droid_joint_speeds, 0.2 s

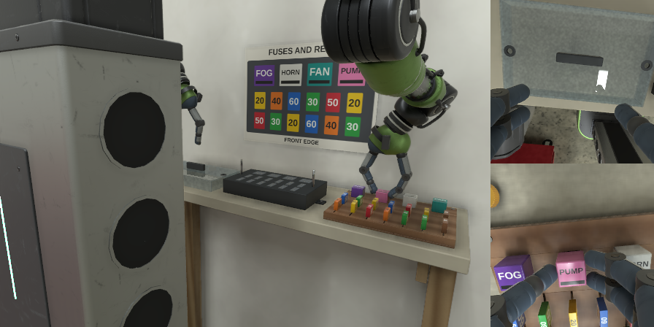R joints 11 9 72 39 -89 77, 503 -232 898, 0 0 -100, -2 -100 0, 25, tips 0 -22 146, 12 20 147, -12 20 147. L joints 27 -4 103 38 -112 72, 405 312 986, 4 1 -100, -1 -100 -1, 80, tips 0 50 145, 12 -48 147, -12 -48 147. Torso joints 834. Base. Camera -296 -344 1118, 83 52 -22, 54 -84 1

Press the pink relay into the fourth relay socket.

[0.01, -0.01, 0.02, 0.00, -0.02, 0.00, 0.95, 0.000, 0.116, -0.053, 0.000, -0.077, -0.033, 0.000, -0.077, -0.033, 0.00, 0.00, 0.00, 0.00, 0.00, 0.00, 0.36, 0.000, 0.000, 0.000, 0.000, 0.000, 0.000, 0.000, 0.000, 0.000, 0.000, 0.000, 0.000, 0.00]
